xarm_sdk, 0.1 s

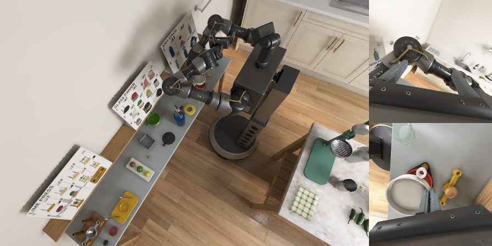R 506 2 926, 0 -1 -100, 86 51 0, 3. L 327 -81 1391, 17 -97 -18, -96 -21 20, 110. Base. Camera -6 811 2250, 25 -30 -92, -85 -52 -7
right.set_servo_cartesian([506.4, 2.3, 925.8, 180.0, 0.5, 120.5])
right.set_gripper_position(23)
left.set_servo_cartesian([326.8, -81.3, 1390.8, 131.9, -74.1, -30.6])
left.set_gripper_position(850)
base.move(0.0, 0.0, 0.0)

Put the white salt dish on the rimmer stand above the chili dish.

right.set_servo_cartesian([506.2, 2.4, 912.5, 180.0, 0.5, 120.5])
right.set_gripper_position(1)
left.set_servo_cartesian([327.0, -81.1, 1390.8, 131.9, -74.1, -30.6])
